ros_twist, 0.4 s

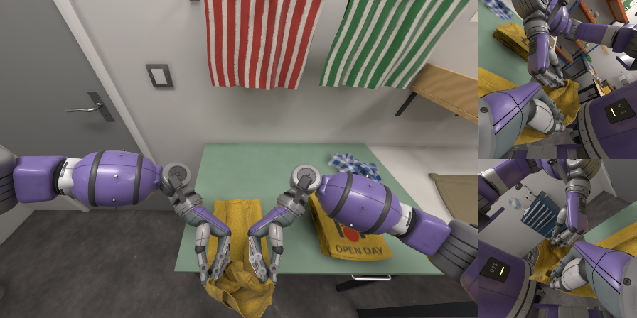R 209 -58 972, -97 1 -25, 10 93 -36, 0, tips 16 39 126, 23 51 126, 8 51 126, -13 47 121. L 210 55 971, -97 1 -25, -9 93 36, 0, tips 15 -37 126, 22 -51 126, 5 -50 125, -13 -47 122. Base. Head 0 45. Camera 150 0 1359, 71 0 -71, 0 -100 0

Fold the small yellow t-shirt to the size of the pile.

right_twist: {linear: {x: 0.118, y: 0.005, z: 0.003}, angular: {x: 0.00, y: 0.14, z: 0.00}}
right_gripper: {position: 0.000}
right_thumb: {thumb_x: 0.000, thumb_y: 0.000, thumb_z: 0.000}
right_index: {index_x: 0.000, index_y: 0.000, index_z: 0.000}
right_middle: {middle_x: 0.000, middle_y: 0.000, middle_z: 0.000}
right_ring: {ring_x: 0.000, ring_y: 0.000, ring_z: 0.000}
left_twist: {linear: {x: 0.117, y: 0.003, z: 0.003}, angular: {x: 0.00, y: 0.14, z: 0.00}}
left_gripper: {position: 0.000}
left_thumb: {thumb_x: 0.000, thumb_y: 0.000, thumb_z: 0.000}
left_index: {index_x: 0.000, index_y: 0.000, index_z: 0.000}
left_middle: {middle_x: 0.000, middle_y: 0.000, middle_z: 0.000}
left_ring: {ring_x: 0.000, ring_y: 0.000, ring_z: 0.000}
cmd_vel: {linear: {x: 0.000, y: 0.000}, angular: {z: 0.000}}
head: {pan: 0.00, tilt: 0.00}
